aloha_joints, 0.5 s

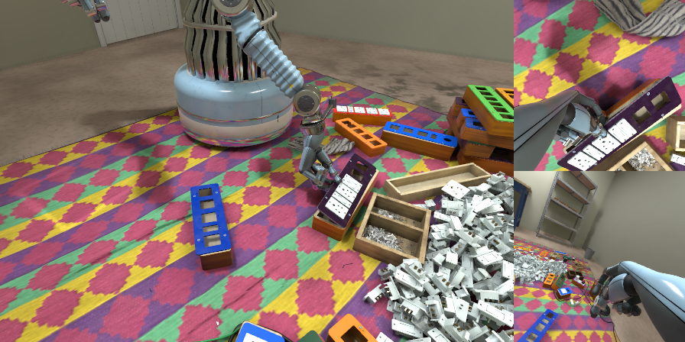R joints 53 73 -54 139 3 -35 73, 520 -18 495, 1 31 -95, 77 61 21, 25, tips 16 68 127, 26 110 127, 7 110 127, -10 63 72, -20 60 62. L joints 60 1 125 60 164 30 -21, 329 484 80, 16 91 -39, 4 39 92, 0, tips 17 -82 125, 26 -96 127, 6 -97 127, -10 -65 58, -22 -63 51. Torso joints 8. Camera 994 545 591, -73 -33 -60, -41 91 0
[1.050, 0.023, 2.187, 1.046, 2.864, 0.531, -0.359, 0.00, 0.017, -0.082, 0.125, 0.026, -0.096, 0.127, 0.006, -0.097, 0.127, -0.010, -0.065, 0.058, -0.022, -0.063, 0.051, 0.928, 1.281, -0.948, 2.429, 0.052, -0.607, 1.274, 0.23, 0.016, 0.068, 0.127, 0.026, 0.110, 0.127, 0.007, 0.110, 0.127, -0.010, 0.063, 0.072, -0.020, 0.060, 0.062, 0.008]

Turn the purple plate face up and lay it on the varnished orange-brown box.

[0.975, 0.016, 2.077, 0.933, 2.857, 0.467, -0.232, 0.00, 0.019, -0.090, 0.122, 0.025, -0.092, 0.125, 0.006, -0.091, 0.125, -0.010, -0.065, 0.058, -0.021, -0.063, 0.051, 0.930, 1.281, -0.949, 2.429, 0.054, -0.608, 1.274, 0.24, 0.016, 0.068, 0.127, 0.026, 0.110, 0.127, 0.007, 0.109, 0.127, -0.010, 0.063, 0.071, -0.020, 0.060, 0.062, 0.008]
